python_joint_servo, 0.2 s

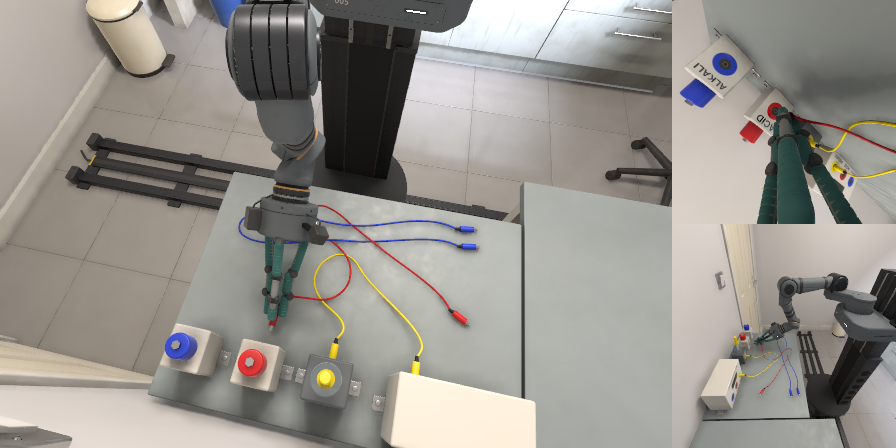R joints 38 -52 84 119 39 -96 123, 658 -34 58, 84 3 -54, -54 -3 -84, 15. Torso joints 873. Base. Camera 769 105 722, -41 -9 -91, -22 97 0
arm.servo_j([0.668, -0.904, 1.469, 2.072, 0.678, -1.674, 2.145])
arm.gripper.move(0.015)
torso.move(0.873)
base.move(0.000, 0.000, 0.000)

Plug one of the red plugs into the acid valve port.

arm.servo_j([0.652, -0.882, 1.469, 2.045, 0.666, -1.629, 2.127])
arm.gripper.move(0.000)
